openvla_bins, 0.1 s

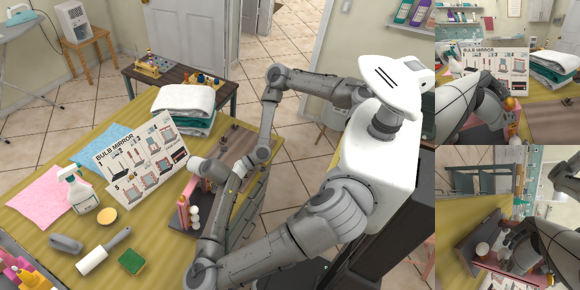R 0 160 1228, -77 20 61, -33 68 -65, 30, tips 15 28 134, 25 74 135, 5 74 135, -11 47 61. L -60 85 1177, 21 21 95, 92 28 -27, 24, tips 15 -30 134, 26 -70 135, 5 -70 135, -12 -47 60. Base. Camera 1120, -1 -69 -72

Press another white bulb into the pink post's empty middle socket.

138 128 125 124 131 128 120 127 127 128 128 131 128 128 131 128 128 127 130 128 128 128 128 128 128 21 128 128 128 128 128 128 128 128 128 128 128 128 128 128 128
